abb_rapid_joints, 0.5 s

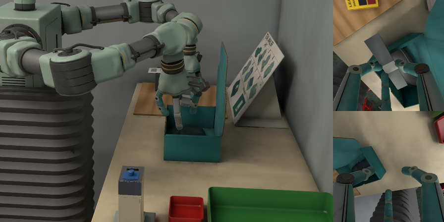R joints 98 56 -87 104 -108 97 -11, 510 -251 190, 13 27 -95, -85 -47 -25, 69, tips 0 -43 147, 37 21 147, -37 21 147. L joints 97 27 -97 93 -117 105 33, 524 119 125, -1 1 -100, 100 2 -1, 27, tips 0 24 147, 15 -15 142, -9 -16 142. Torso joints 316. Base. Camera 515 -1665 707, -3 94 -34, 100 4 3
T_ROB_R: MoveAbsJ [98.0,55.6,-86.8,103.7,-108.5,97.3,-11.3], vmax, fine, tool0;
T_ROB_R: g_MoveTo 68.9;
T_ROB_R: Set_thumb [0.0,-42.6,146.7];
T_ROB_R: Set_index [36.6,21.0,146.7];
T_ROB_R: Set_middle [-36.9,21.2,146.6];
T_ROB_L: MoveAbsJ [97.3,27.3,-96.8,93.0,-116.7,104.6,33.4], vmax, fine, tool0;
T_ROB_L: g_MoveTo 26.8;
T_ROB_L: Set_thumb [0.0,24.4,146.6];
T_ROB_L: Set_index [15.0,-15.4,141.7];
T_ROB_L: Set_middle [-9.4,-15.8,141.7];
Set_torso [315.6];
Set_base [0.0,0.0,0.0];

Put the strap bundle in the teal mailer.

T_ROB_R: MoveAbsJ [98.0,55.5,-86.8,103.8,-108.5,97.2,-11.1], vmax, fine, tool0;
T_ROB_R: g_MoveTo 69.6;
T_ROB_R: Set_thumb [0.0,-43.4,146.8];
T_ROB_R: Set_index [36.9,21.3,146.8];
T_ROB_R: Set_middle [-36.8,21.9,146.7];
T_ROB_L: MoveAbsJ [93.9,10.5,-96.5,77.8,-117.3,102.7,36.1], vmax, fine, tool0;
T_ROB_L: g_MoveTo 12.0;
T_ROB_L: Set_thumb [0.0,0.8,135.3];
T_ROB_L: Set_index [9.0,-3.3,137.7];
T_ROB_L: Set_middle [-4.4,4.2,134.7];
